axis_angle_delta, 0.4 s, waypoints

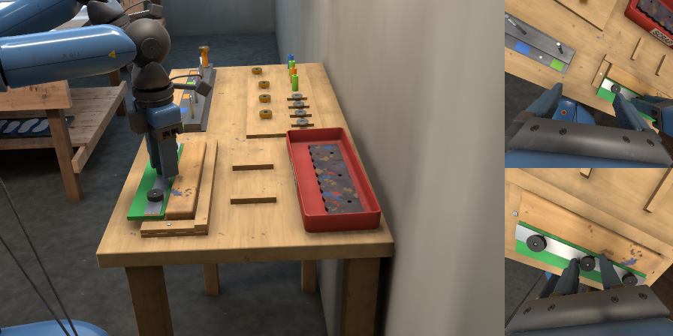R 483 138 49, 0 0 -100, 81 -58 0, 38. L 380 292 127, 36 10 -93, 57 -81 14, 94. Base. Camera 928 -584 492, -31 82 -48, 94 33 -4

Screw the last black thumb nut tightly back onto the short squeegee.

right position: 0.1 -2.8 3.8; rotation: 0.41 -0.89 -0.21 7.1; gripper: 7.8
left position: 0.0 0.0 0.0
base: 0.0 0.0 0.0
